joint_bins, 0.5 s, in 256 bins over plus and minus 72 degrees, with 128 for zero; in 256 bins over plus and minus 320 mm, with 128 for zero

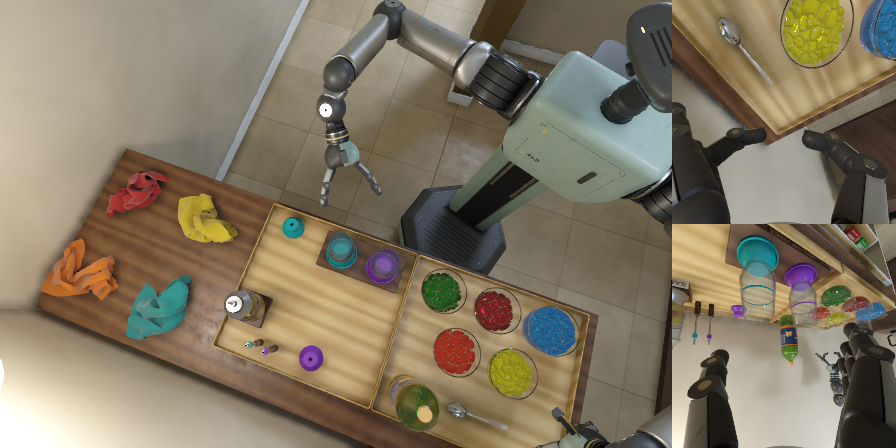R joints 134 105 -121 116 -61 28 -29, 469 -371 285, 46 65 -60, -81 58 1, 126, tips 0 -76 145, 23 74 147, 0 74 147, -23 74 147. L joints 118 36 -128 69 -80 23 97, 632 395 253, 3 9 -100, -94 34 0, 37, tips 0 28 129, 23 -103 129, 0 -26 131, -23 -99 132. Torso joints 809. Base. Camera 757 -178 1232, -20 -17 -96, -63 78 -1

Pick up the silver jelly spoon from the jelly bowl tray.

128 128 128 128 128 128 128 255 128 128 128 128 128 128 128 128 128 128 128 128 128 128 128 129 128 128 128 75 128 128 128 128 128 128 128 128 128 128 128 128 128 125 142 125
